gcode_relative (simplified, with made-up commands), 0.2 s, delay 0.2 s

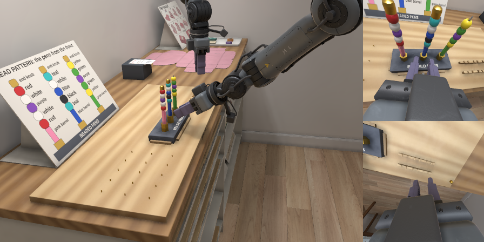R 267 -264 143, 0 -1 -100, 40 -92 0, 24. L 284 -4 86, 82 -21 -53, -25 -97 0, 26. Base. Camera 65 935 502, 21 -88 -42, -98 -21 -4

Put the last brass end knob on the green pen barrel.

T1 G91 G1 X-9.4 Y-40.3 Z-17.8 A0.1 B-0.3 C2.2 S24.3
